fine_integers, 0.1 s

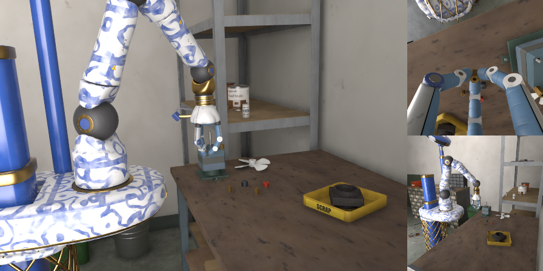R 376 112 128, 0 -1 -100, 76 65 0, 8, tips 0 -13 146, 11 6 146, -9 5 146. Base. Camera 117 -959 420, 22 95 -21, 97 -24 -5
37644,11162,12800,13054,28530,-92,787,0,-1325,14558,1069,592,14574,-904,501,14571,0,0,0

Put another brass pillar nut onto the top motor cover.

37862,13558,15279,6315,30803,-121,0,0,-399,14067,-114,-73,13905,288,-124,13866,-2,0,0
